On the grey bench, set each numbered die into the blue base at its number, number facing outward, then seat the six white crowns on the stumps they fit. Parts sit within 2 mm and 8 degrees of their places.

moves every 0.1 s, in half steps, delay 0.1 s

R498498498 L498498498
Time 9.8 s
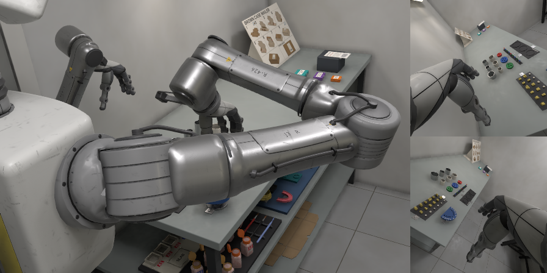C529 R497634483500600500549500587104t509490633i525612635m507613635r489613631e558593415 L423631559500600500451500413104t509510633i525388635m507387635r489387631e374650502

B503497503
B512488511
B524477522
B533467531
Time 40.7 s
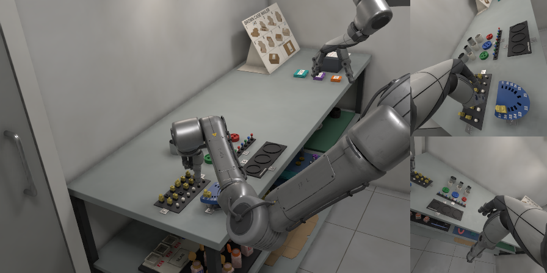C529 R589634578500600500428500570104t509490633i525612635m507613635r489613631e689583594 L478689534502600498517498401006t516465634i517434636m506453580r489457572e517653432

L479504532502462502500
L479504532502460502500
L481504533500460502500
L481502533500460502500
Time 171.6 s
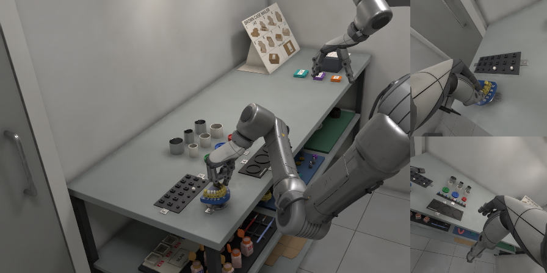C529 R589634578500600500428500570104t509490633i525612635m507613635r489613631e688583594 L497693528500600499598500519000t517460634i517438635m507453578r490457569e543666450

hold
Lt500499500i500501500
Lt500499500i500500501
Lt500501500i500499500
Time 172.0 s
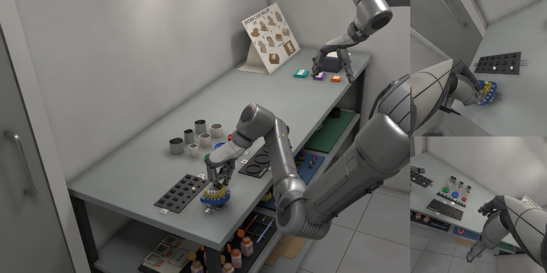C529 R589634578500600500428500570104t509490633i525612635m507613635r489613631e688583594 L497693528500600500598500519000t517461634i517437636m507453578r490457569e543666450

hold
Lt500502500i500499499
Lt500502500i500498500
hold
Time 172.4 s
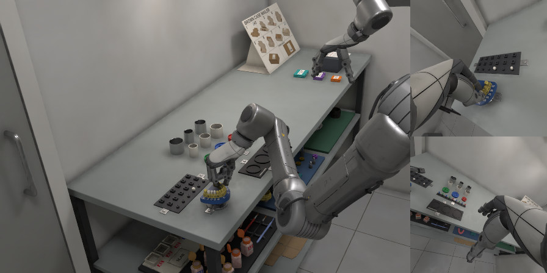C529 R589634578500600500428500570104t509490633i525612635m507613635r489613631e688583594 L497693528500600499598500519002t516462634i517436635m507453578r490457569e543666450

Lt500502500m500500501r500500501
L500492498m500500502
L500482500i500499500r500500502
L494476509500506500500t500501500
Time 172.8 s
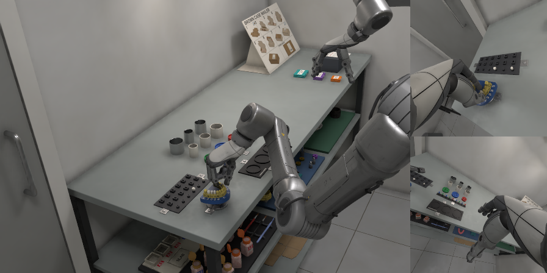C529 R589634578500600500428500570104t509490633i525612635m507613635r489613631e688583594 L497692528500600499598500519004t516464634i517435635m507453579r490457570e543665451

L488480520500518500500i499499500
L482486527500528500500m499500501
L482494529502534500500e466484495
L482498529502538500500
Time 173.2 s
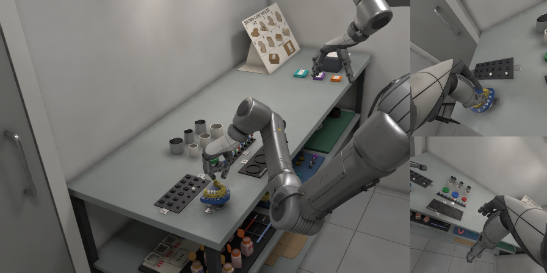C529 R589634578500600500428500570104t509490633i525612635m507613635r489613631e688583594 L494689534499600499600501501005t516465634i517434635m507453580r490457571e538662451

L480502527502538500500
L482504527502536498500
L484504527502536498500
L485504525502536500500
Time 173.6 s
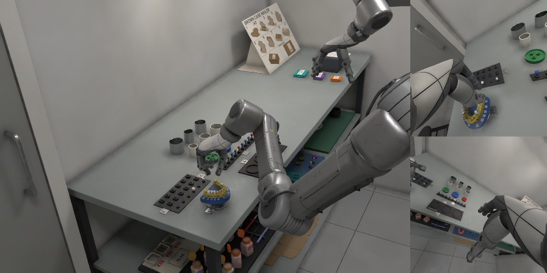C529 R589634578500600500428500570104t509490633i525612635m507613635r489613631e689583594 L490690541500600499597500475005t516465634i517434635m506453580r490457571e533660449

L483504525502538500500
L483504525502538500500
L483504525502536500500
L485506525502536498500
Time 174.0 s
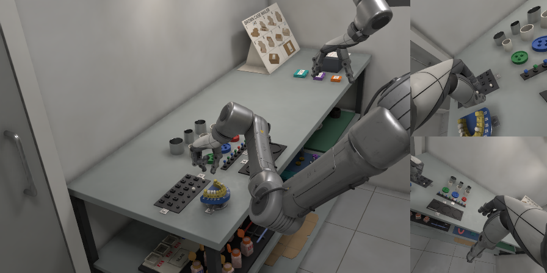C529 R589634578500600500428500570104t509490633i525612635m507613635r489613631e689583594 L486691546499600499587500450005t516465634i517434635m506453580r490457571e527657448

L483508525502538498500e469476500
L483512525502538500500e471474502
L483518523502536500500e476476505
L490524518502532498500
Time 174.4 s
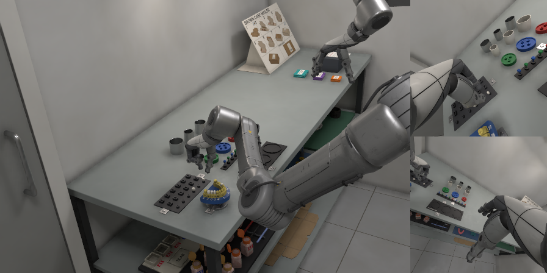C529 R589634578500600500428500570104t509490633i525612635m507613635r489613631e689583594 L483694552499600500570500429005t516465634i517434635m506453580r490457571e522652448

L494526507502528498500
L498526500502520500500
L501524496
L501516496
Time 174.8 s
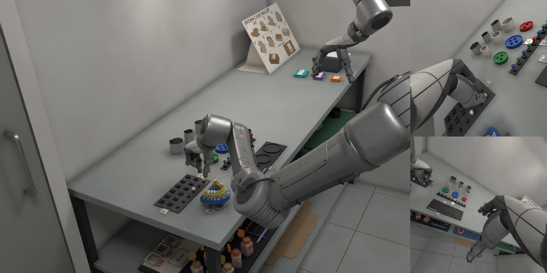C529 R589634578500600500428500570104t509490633i525612635m507613635r489613631e689583594 L482700554500600500559500419005t516465634i517434635m506453580r490457571e521651447

hold
hold
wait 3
L501506496
L500512498
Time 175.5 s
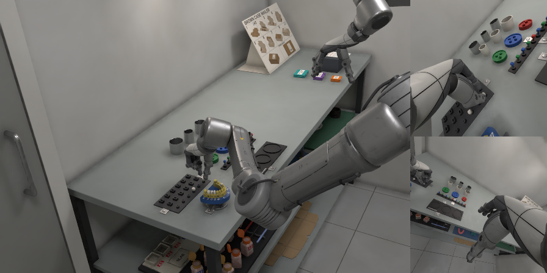C529 R589634578500600500428500570104t509490633i525612635m507613635r489613631e689583594 L482701554500600500559501419005t516465634i517434635m506453580r490457571e521652447

L500516498
L500514498
hold
L501500496
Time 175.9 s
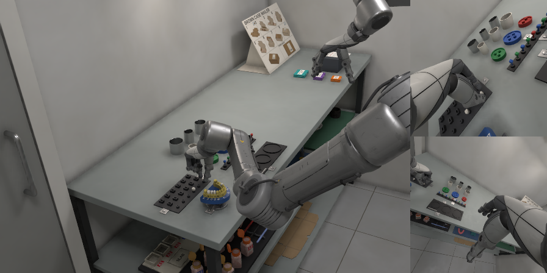C529 R589634578500600500428500570104t509490633i525612635m507613635r489613631e689583594 L482704554500600500559500419005t516465634i517434635m506453580r490457571e522652448

L501498496
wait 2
Lt500496500i500503500
Lt501495500i501504500
Lt501495500i501505500
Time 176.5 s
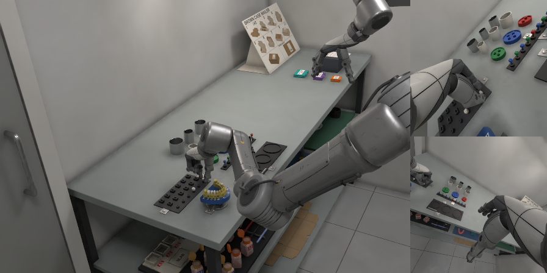C529 R589634578500600500428500570104t509490633i525612635m507613635r489613631e689583594 L482705554500600500559501419003t516463634i517436635m506453580r490457571e522652448

Lt501495500i501505500
Lt500498499i500501499
Li500502499m500500498r500500499
Lr500500498
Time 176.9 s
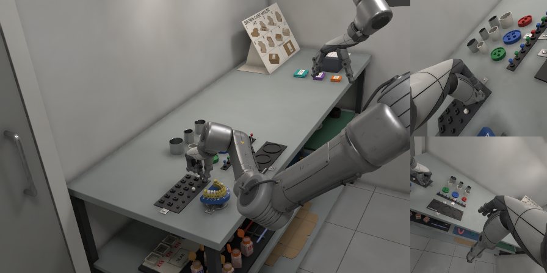C529 R589634578500600500428500570104t509490633i525612635m507613635r489613631e689583594 L482704554500600500559501419000t517460635i517438636m506453580r490457571e522652448

Lm500500498
L501490496m500501498
L501478496
L501466496500492500500
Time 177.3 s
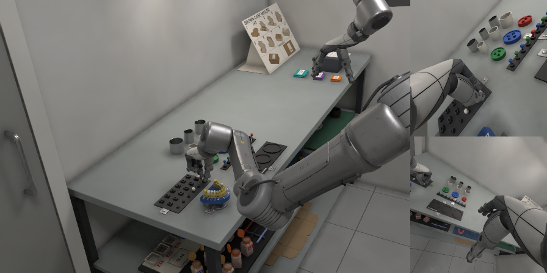C529 R589634578500600500428500570104t509490633i525612635m507613635r489613631e689583594 L482703554500600500559500420000t517461634i517438635m506453578r490457569e522652447

L500456498500478500500
L503454495500468498500
L506458491498464500500
L509462486498462500500
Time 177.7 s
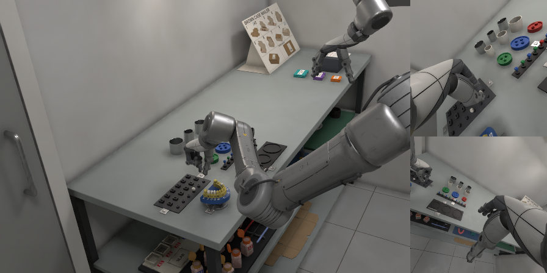C529 R589634578500600500428500570104t509490633i525612635m507613635r489613631e689583594 L482695553500600501572500431000t517461634i517438635m506453577r490457569e523653450

L510466482500460500500
L513472476500460500500e516506513
L516478473498460500500
L517482469498460502500
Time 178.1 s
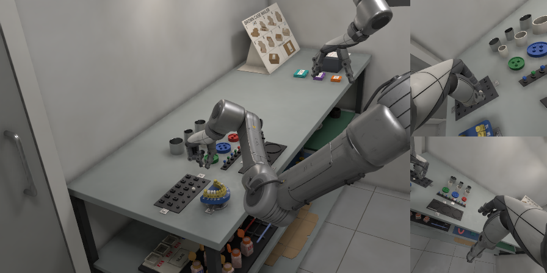C529 R589634578500600500428500570104t509490633i525612635m507613635r489613631e689583594 L485689549500600501589500454000t517461634i517438635m506453577r490457569e527655452

L517486469498460502500
L519490467498462500500e514506511
L519494465498460500500e501498504
L518498465500460500500e505500507
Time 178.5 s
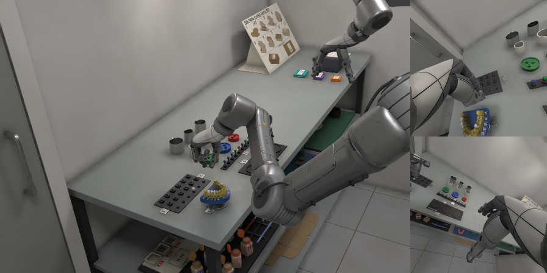C529 R590634578500600500428500570104t509490633i525612635m507613635r489613631e689583594 L488686543500600500598500481000t517461634i517438635m506453577r490457569e530657453

L519498465500460500500
L522500464498460500500
L522500462498462500500
L522506462498464500500
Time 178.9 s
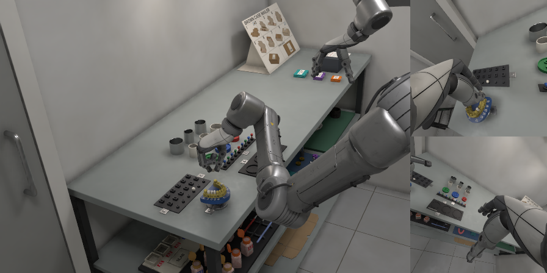C529 R589634578500600500428500570104t509490633i525612635m507613635r489613631e689583594 L492686536500600501600500510000t517461634i517438635m506453577r490457569e535659454

L520512463498468500500
L514518474498480500500
L507522485498490500500
L504518493
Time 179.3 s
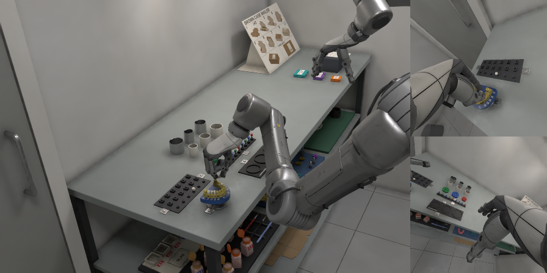C529 R589634578500600500428500570104t509490633i525612635m507613635r489613631e688583594 L496689530500600500596500528000t517461634i517438635m506453577r490457569e540662454

hold
hold
hold
hold
hold
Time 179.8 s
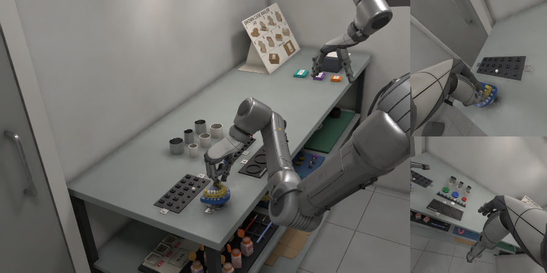C529 R589634578500600500428500570104t509490633i525612635m507613635r489613631e688583594 L496690530500600500596500529000t517461634i517438635m506453577r490457569e540662454

L500500500500498500500
L500504500500496500500
L500504500500496500500
L498504498
L499504496
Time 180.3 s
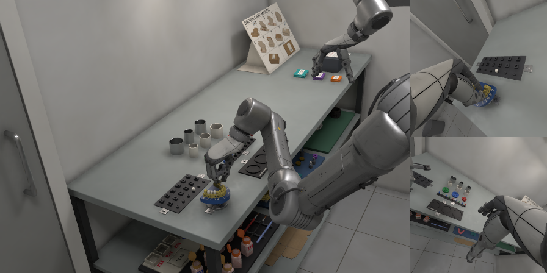C529 R589634578500600500428500570104t509490633i525612635m507613635r489613631e688583594 L496691531500600499595500531000t517461634i517438635m506453577r490457569e540662455

L499506496
L501506496
L500504498
hold
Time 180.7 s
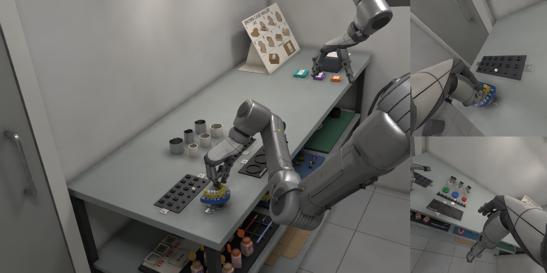C529 R589634578500600500428500570104t509490633i525612635m507613635r489613631e688583594 L496693530500600499595500531000t517461634i517438635m506453577r490457569e541662455

hold
hold
hold
hold
Lt500499500i500501500
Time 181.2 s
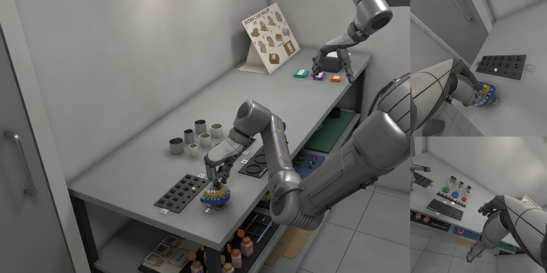C529 R589634578500600500428500570104t509490633i525612635m507613635r489613631e688583594 L496693530500600499595500531000t517461634i517438635m506453577r490457569e541662455

Lt500499500i500500501
Lt500501500i500499500
hold
L501500496t500502500i500499499
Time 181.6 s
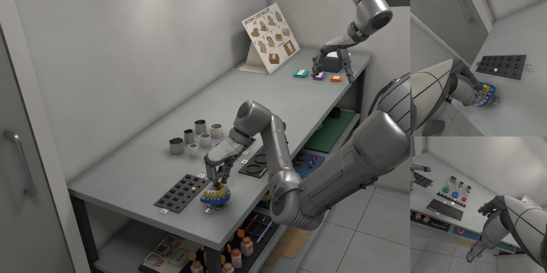C529 R589634578500600500428500570104t509490633i525612635m507613635r489613631e688583594 L496693530500600499595500531000t516462634i517438636m506453577r490457569e541662455

Li500498500
Lt499503500i499496500
Lt500502500i499496500
hold
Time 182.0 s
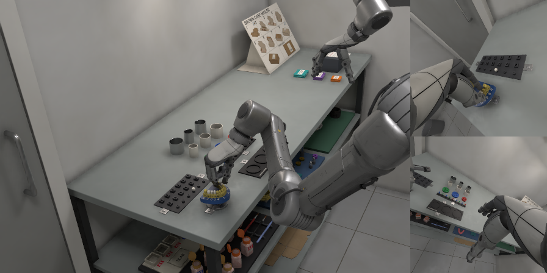C529 R589634578500600500428500570104t509490633i525612635m507613635r489613631e688583594 L496693530500600499595500531004t516465634i517435635m506453577r490457569e541662455

Lm500500501r500500501
L498492498m500500502
L496480499m500500502r500500502
L489474504500508500500m500500502e479486504
L480480508500522500500
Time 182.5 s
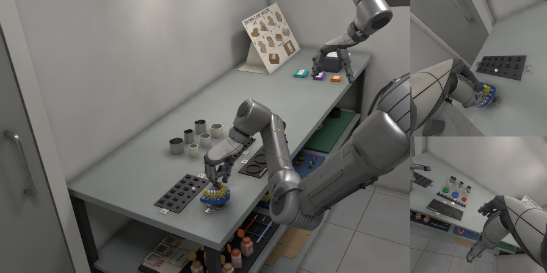C529 R589634578500600500428500570104t509490633i525612635m507613635r489613631e688583594 L495691531500600499595500530005t516465634i517433635m507453579r490457571e539661455

L471488510500532500500
L469496510502536500500
L473500511502538500500
L476502509502540500500
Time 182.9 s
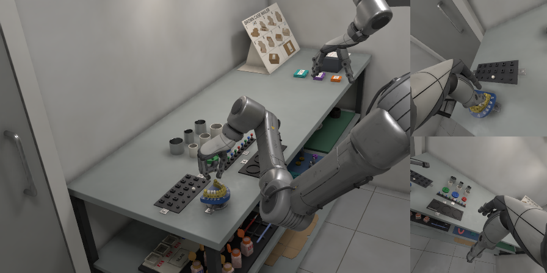C529 R589634578500600500428500570104t509490633i525612635m507613635r489613631e688583594 L490689533500600499600500508005t516465634i517433635m507453580r490457571e533659450

L476502509502540500500
L476504509502540498500
L476504509502538498500
L476504509502538500500e466484475
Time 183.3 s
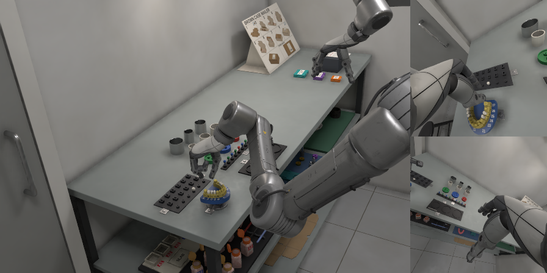C529 R589634578500600500428500570104t509490633i525612635m507613635r489613631e689583594 L484690536500600499597500476005t516465634i517433635m507453580r490457571e527658445

L476506509502538500500
L476506507502538500500
L478508508502540498500
L478510508502540498500
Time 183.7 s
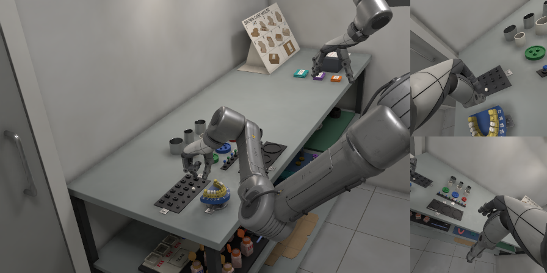C529 R589634578500600500428500570104t509490633i525612635m507613635r489613631e689583594 L479692539500600499587500450005t516465634i517433635m507453580r490457571e520654440

L478512508502538500500
L478516508502538500500
L483522505502536498500
L491524502502532498500
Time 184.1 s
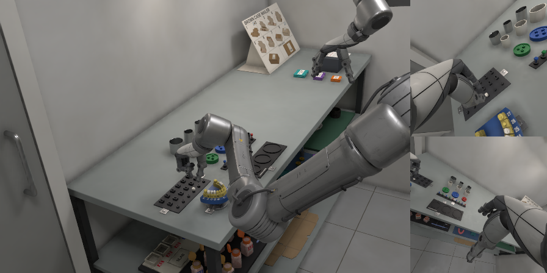C529 R589634578500600500428500570104t509490633i525612635m507613635r489613631e689583594 L475695541500600499572500430005t516465634i517433635m507453580r490457571e516651437

L496524497502522500500
L501522496500510500500
L503518496
hold
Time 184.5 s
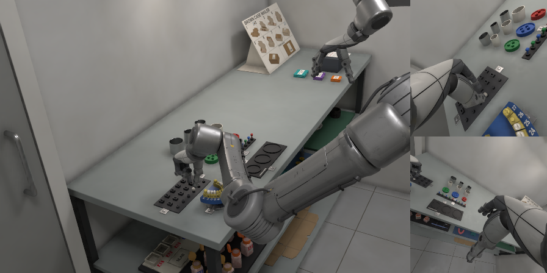C529 R589634578500600500428500570104t509490633i525612635m507613635r489613631e689583594 L474700541500600499562500421005t516465634i517433635m507453580r490457571e515651436

hold
hold
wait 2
L500506498
L500512498
